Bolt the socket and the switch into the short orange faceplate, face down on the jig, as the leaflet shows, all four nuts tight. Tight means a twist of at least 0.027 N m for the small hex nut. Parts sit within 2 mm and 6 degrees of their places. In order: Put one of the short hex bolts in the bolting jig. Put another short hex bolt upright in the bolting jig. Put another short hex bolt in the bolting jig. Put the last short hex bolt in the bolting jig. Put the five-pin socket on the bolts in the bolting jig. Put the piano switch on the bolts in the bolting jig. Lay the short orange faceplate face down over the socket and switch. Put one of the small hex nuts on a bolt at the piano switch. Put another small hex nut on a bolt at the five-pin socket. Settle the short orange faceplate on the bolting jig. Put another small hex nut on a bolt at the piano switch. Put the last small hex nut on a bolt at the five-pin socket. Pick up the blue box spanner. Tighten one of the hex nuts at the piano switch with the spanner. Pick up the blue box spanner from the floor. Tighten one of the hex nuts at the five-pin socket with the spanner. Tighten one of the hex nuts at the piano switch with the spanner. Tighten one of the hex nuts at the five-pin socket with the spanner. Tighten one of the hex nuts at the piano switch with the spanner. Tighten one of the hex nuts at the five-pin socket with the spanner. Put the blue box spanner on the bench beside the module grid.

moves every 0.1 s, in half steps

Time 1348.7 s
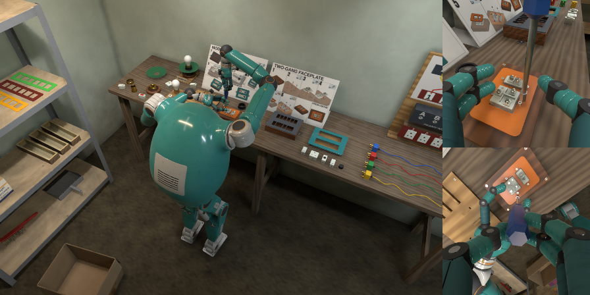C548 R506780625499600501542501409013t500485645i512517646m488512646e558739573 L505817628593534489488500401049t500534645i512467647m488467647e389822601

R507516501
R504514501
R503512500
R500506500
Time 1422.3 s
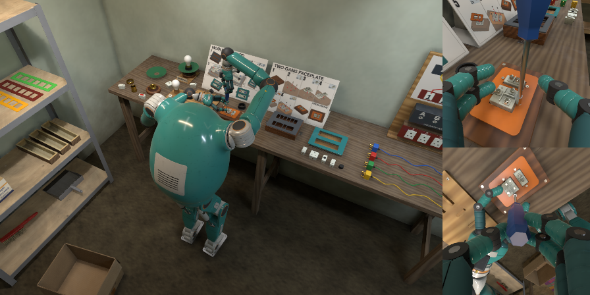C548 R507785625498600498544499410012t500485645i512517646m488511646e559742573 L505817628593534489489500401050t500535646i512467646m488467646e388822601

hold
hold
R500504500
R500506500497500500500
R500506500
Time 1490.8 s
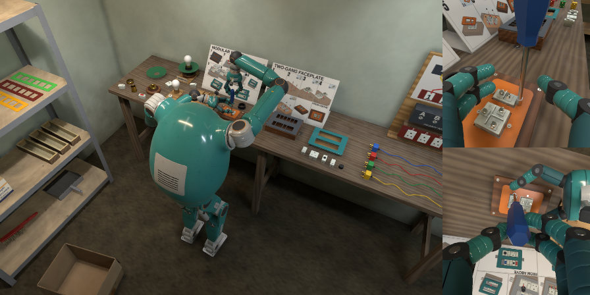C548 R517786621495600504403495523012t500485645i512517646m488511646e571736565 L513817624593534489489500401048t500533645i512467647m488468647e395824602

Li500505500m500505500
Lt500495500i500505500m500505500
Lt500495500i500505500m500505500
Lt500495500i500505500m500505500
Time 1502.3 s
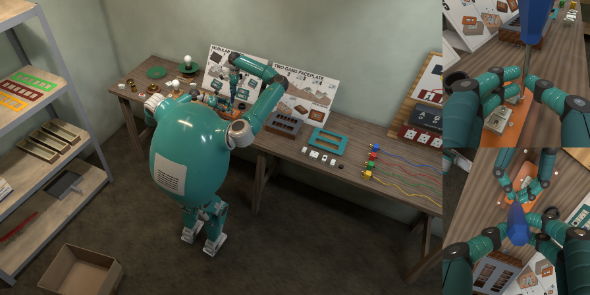C548 R517786620500600505492495600012t500485644i512517646m488511646e570730563 L512817625593534488488500401003t500518646i512497645m488498645e394823603

hold
hold
hold
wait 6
R499504499499524501500
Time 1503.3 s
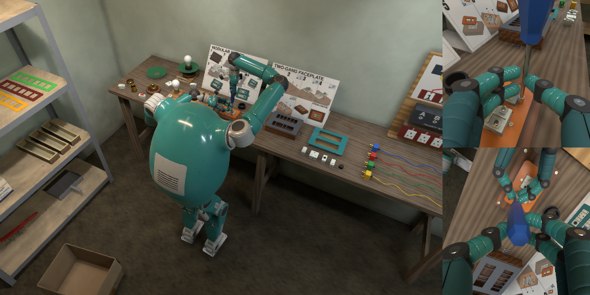C548 R517786620500600505492495600012t500485644i512517646m488511646e570730564 L512817625593534488488500401003t500518646i512497645m488498645e395823603

R499504499499544501500
R499504499499532501500
hold
hold
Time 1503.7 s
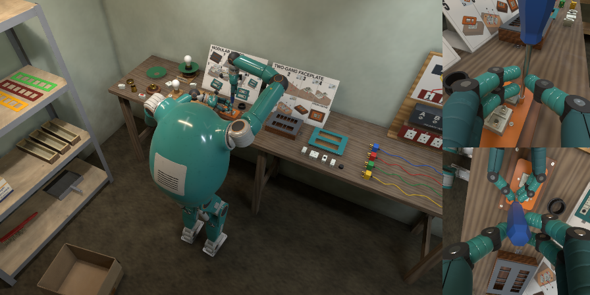C548 R517786619501600504513496599012t500485644i512517646m488511646e569730564 L512817625593534488488500401003t500518646i512497645m488498645e394823603

hold
hold
hold
hold
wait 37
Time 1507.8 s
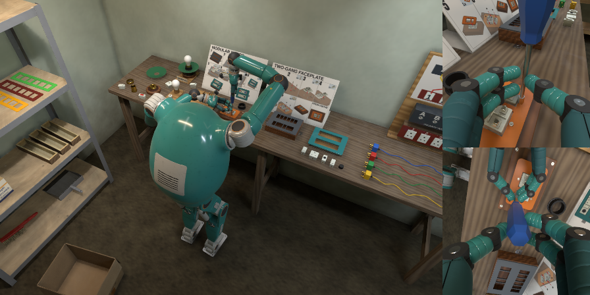C548 R517786619501600504513496599012t500485644i512517646m488511646e569730564 L512817625593534488488500401003t500518646i512497645m488498645e394823603

R499504499499516499500
R499504499497528500500
R499504499499520501500e497492500
hold
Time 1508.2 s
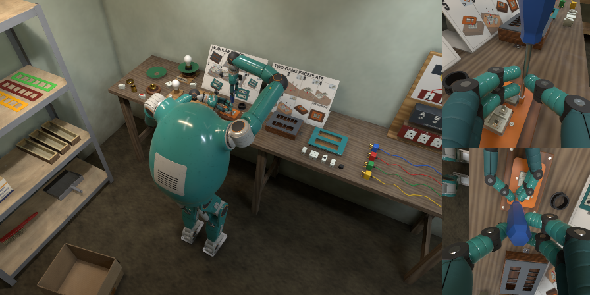C548 R517786619501600504526496597012t500485644i512517646m488511646e569729564 L512817625593534488488499401003t500518646i512497645m488498645e394823603

hold
hold
hold
hold
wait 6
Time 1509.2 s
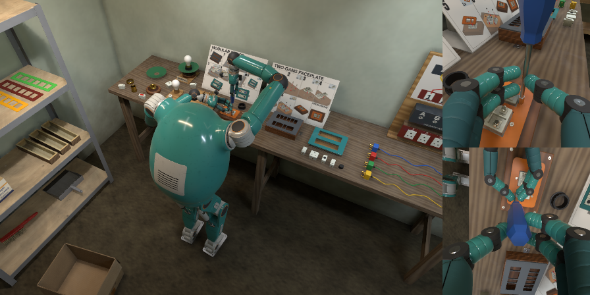C548 R517786619501600504526496597012t500485644i512517646m488512646e569728564 L512817625593534488488500401003t500518646i512497645m488498645e394823603

hold
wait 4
R500504497499516501500
R500504497499528501500
R499504499499520499500
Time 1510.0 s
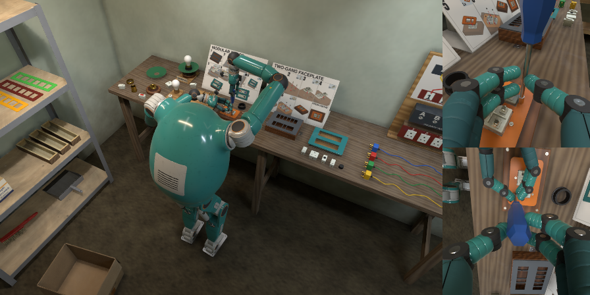C548 R517786619501600503535496593012t500485644i512517646m488512646e569728563 L512817625593534488488500401003t500518645i512497645m488498645e394823603

R500504500499508499500
R500504500
Rm500489496
hold
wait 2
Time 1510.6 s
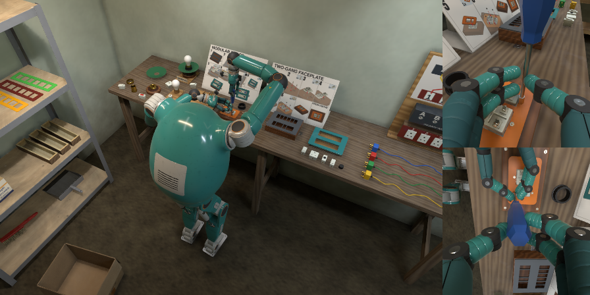C548 R517786619502600503538496592012t500485644i512517646m488512646e568728564 L512817625593534488488500401003t500518645i512497645m488498645e394823603

hold
hold
hold
hold
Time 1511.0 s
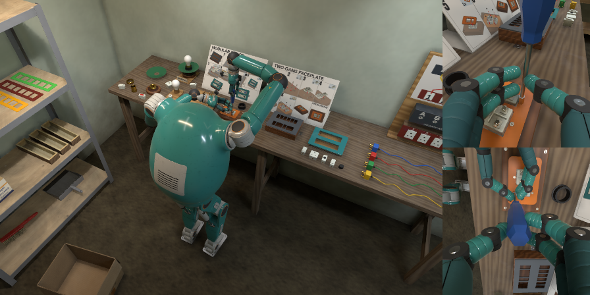C548 R517786619502600503538496592012t500485644i512517646m488512646e568728564 L512817625593534488488500401003t500518645i512497645m488498645e394823603

hold
hold
hold
hold
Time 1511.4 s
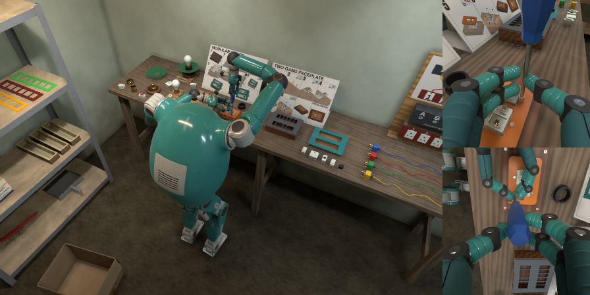C548 R517786619502600503539496592012t500485644i512517646m488511646e568728564 L512817625593534488488500401003t500518645i512497645m488498645e394823603

hold
hold
R499504499499514501500
R499504499499526501500
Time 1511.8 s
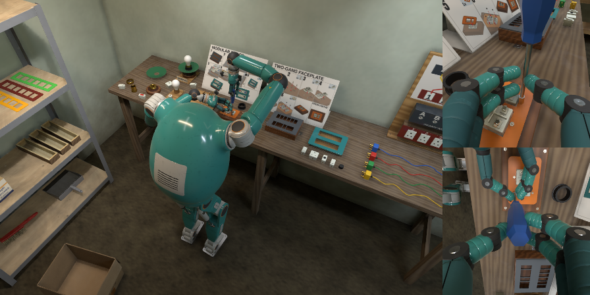C548 R517786619502600503542496591012t500485644i512517646m488511646e568728564 L512817625593534488488500401003t500517645i512497645m488498645e394823603

R499504499499520501500
hold
hold
hold
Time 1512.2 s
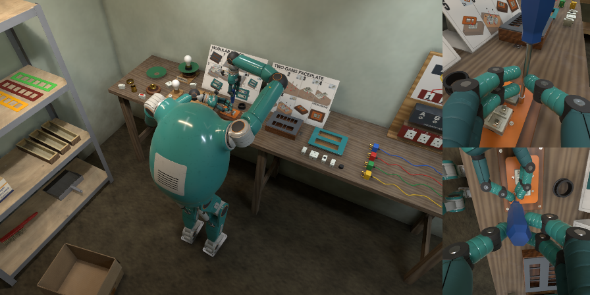C548 R517786619502600503550497587012t500485644i512517646m488511646e568728564 L512817625593534488488500401003t500517645i512497645m488498645e394823603

hold
hold
hold
hold
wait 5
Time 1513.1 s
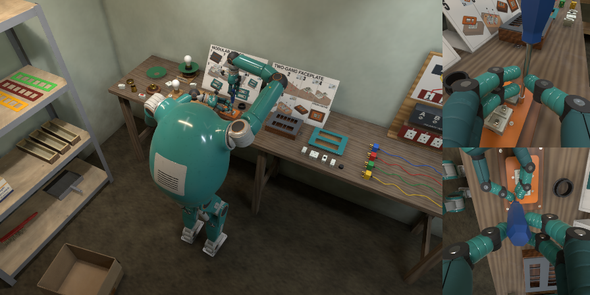C548 R517786619502600503550497586012t500485644i512517646m488511646e568728564 L512817625593534488488500401003t500517645i512497645m488498645e394823603

hold
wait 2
R499504499499516501500
R499504499499528501500
R499504499500520500500
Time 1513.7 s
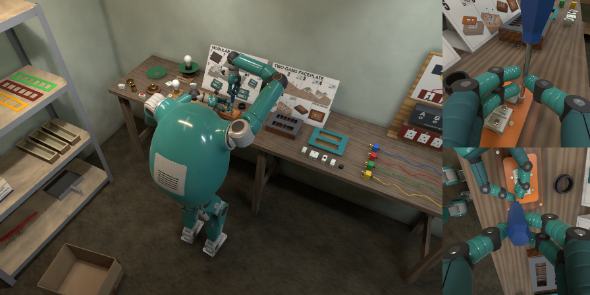C548 R517786619502600502559497581012t500485644i512517646m488511646e568727564 L512817625593534488488500401003t500517645i512497645m488498645e394823603

hold
hold
hold
hold
hold
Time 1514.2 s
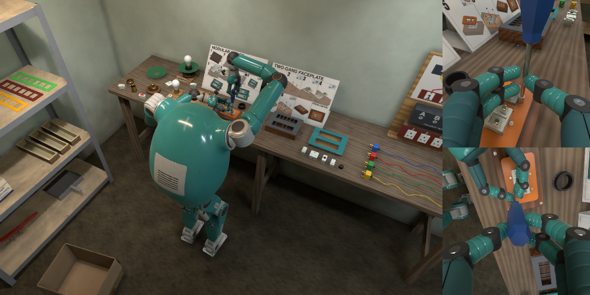C548 R517786619502600503561496579012t500485644i512517646m488511646e568727564 L512817625593534488488500401003t500517645i512497645m488498645e394823603

hold
hold
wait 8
R499504499497516500500
R499504499497528500500
